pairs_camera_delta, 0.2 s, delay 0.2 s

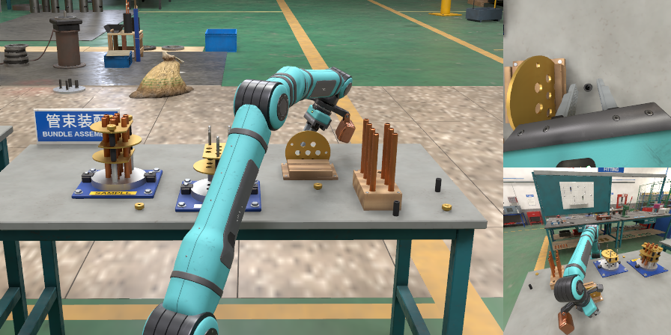R 167 -79 2176, -47 86 20, -18 -31 93, 36. Base. Camera 680, 0 -95 -32

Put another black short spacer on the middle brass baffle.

position x=+0 y=+22 z=+7 | base forward=+0 left=+0 turn_left=+0.0
